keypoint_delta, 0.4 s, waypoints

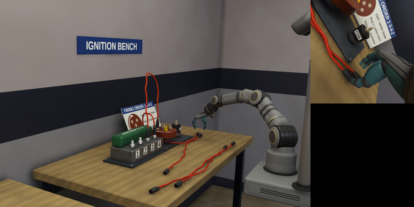R 289 490 2099, 8 97 24, -91 -3 41, 42, tips 13 12 104, 18 67 105, 3 66 105. Base. Camera 556, 1 16 99, 100 -3 0

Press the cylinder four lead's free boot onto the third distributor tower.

R501512498502497510501497506t500500500i500500500m500500500 B500500500
